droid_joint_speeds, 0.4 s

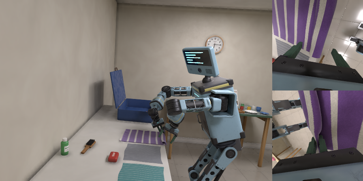R joints 106 18 -119 85 -64 72 -34, 393 -95 22, -47 0 -88, 88 2 -47, 12. L joints 107 20 -123 126 43 -76 31, 374 84 36, 42 1 -91, -91 -2 -42, 100. Torso joints 461. Base. Camera 515 1604 662, 8 -98 -16, -99 -9 6

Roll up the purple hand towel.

[-0.22, -0.18, 0.10, -0.63, 0.40, 0.56, -0.39, 0.90, -0.20, -0.21, -0.23, 0.12, -0.73, -0.59, 0.45, 0.09, 0.000, 0.000, 0.000, 0.000]
